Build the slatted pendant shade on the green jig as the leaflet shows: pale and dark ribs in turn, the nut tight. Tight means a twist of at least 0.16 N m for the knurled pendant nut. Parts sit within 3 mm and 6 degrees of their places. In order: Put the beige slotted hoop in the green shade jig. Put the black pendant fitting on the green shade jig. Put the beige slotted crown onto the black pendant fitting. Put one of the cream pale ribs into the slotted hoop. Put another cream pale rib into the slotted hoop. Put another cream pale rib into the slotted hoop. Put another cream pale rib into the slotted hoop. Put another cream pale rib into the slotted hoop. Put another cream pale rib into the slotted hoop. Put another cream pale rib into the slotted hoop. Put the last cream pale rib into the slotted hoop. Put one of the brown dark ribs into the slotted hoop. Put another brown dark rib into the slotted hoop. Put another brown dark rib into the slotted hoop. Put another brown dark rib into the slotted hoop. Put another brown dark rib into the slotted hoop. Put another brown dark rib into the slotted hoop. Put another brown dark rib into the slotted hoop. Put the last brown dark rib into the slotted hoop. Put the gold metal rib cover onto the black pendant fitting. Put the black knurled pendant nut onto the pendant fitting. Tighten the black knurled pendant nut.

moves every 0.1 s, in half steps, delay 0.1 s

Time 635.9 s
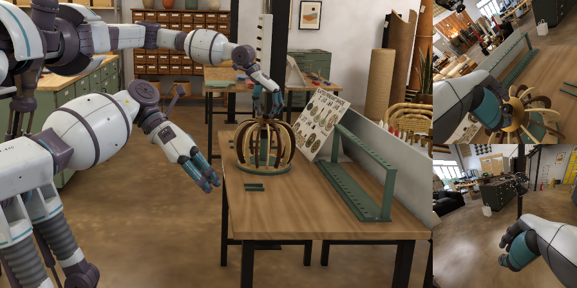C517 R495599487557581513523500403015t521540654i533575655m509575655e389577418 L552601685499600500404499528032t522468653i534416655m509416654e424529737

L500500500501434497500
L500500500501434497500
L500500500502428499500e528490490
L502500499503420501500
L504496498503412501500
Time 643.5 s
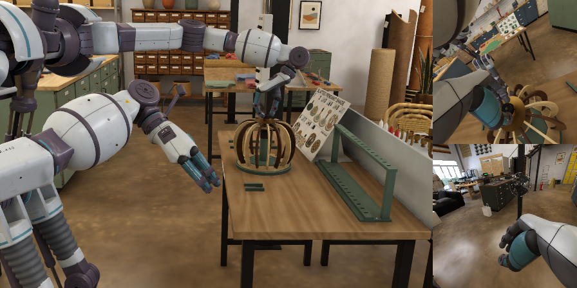C517 R495599487557581513523500403015t521540654i533575655m509575655e390577418 L553601685500600500598500521024t523465653i534420655m509422654e474527700

Lt500503500m500496500
Lt499501500m500497500
Lm500498500
L500500500500478500500e496498505
L500500500500446500500
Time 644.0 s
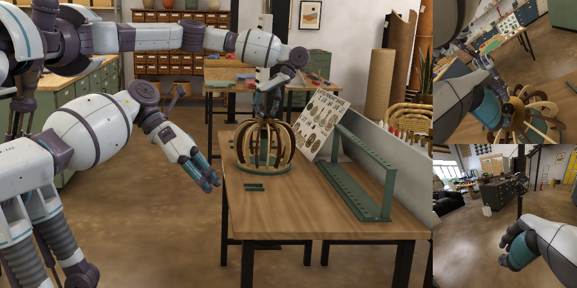C517 R495599487557581513523500403015t521540654i533575655m509575655e390577418 L553601685500600500597500522031t522468653i534416655m509417654e474527700

L499500503500418500500
L497502504499398498500e453506556
L496500505497390499500
L497496504497388499500
L496500502497386499500e402502585
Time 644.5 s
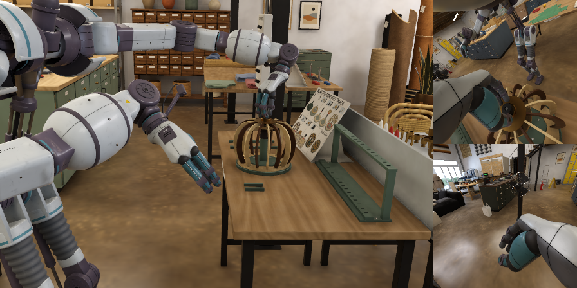C517 R495599487557581514523500403015t521540654i533575655m509575655e390577418 L553601685500600502541499591031t522468653i534416655m509416654e461528715

L498500501498386496500
L498498501495394496500
L496496500495404496500e399496562
L497498499498412496500
L499498498498420496500
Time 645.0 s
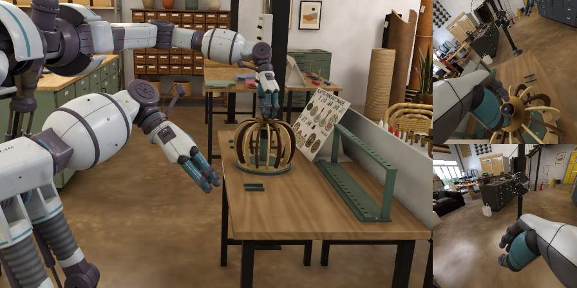C517 R495599487557581514523500403015t521540654i533575655m509575655e389577418 L553601685499600502452498587031t522468653i534416655m509416654e437527731

L497502499498428496500
L500500500498432496500
L500500500498434496500
L498500501501436497500
L497500499501438497500
